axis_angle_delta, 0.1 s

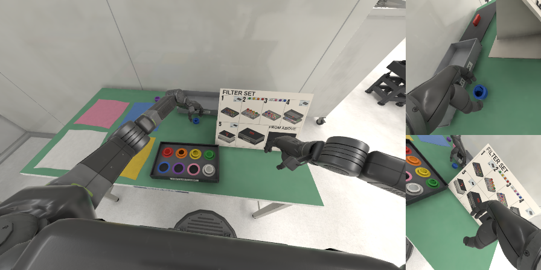R 343 -237 169, 1 0 -100, 94 34 1, 58, tips 15 10 125, 24 84 126, 7 83 126, -10 40 66, -21 39 60. L 657 113 40, -1 0 -100, -74 67 0, 55, tips 15 -12 125, 24 -82 126, 6 -82 125, -10 -40 66, -21 -39 60. Base. Head 6 52. Camera 68 6 633, 61 7 -79, 10 -99 0

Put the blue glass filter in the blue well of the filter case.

right position: 0.0 0.0 0.0; gripper: 5.8; thumb: 0.0 0.0 0.0; index: 0.0 0.0 0.0; middle: 0.0 0.0 0.0; ring: 0.0 0.0 0.0; little: 0.0 0.0 0.0
left position: 0.0 -0.1 -1.5; rotation: 0.37 -0.92 -0.13 0.2; gripper: 5.5; thumb: 0.0 0.0 0.0; index: 0.0 0.0 0.0; middle: 0.0 0.0 0.0; ring: 0.0 0.0 -0.1; little: 0.0 0.0 0.0
base: 0.0 0.0 0.0
head: 0.2 -0.1
